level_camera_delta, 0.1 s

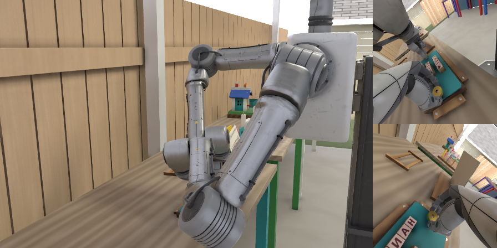R 120 497 1261, 0 100 0, 33 0 95, 21, tips 15 29 134, 25 67 135, 7 66 135, -11 46 60. L 30 498 1070, -1 100 0, -41 0 -91, 20, tips 15 -30 134, 26 -68 135, 6 -65 134, -11 -47 60. Base. Camera 543, 0 21 98, 100 1 0

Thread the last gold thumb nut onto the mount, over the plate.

R501500501499557500485t500517495i499492497m499493497r500500500 L500501503500557500484t500481495i498509497m500503499r500500500 B500500500
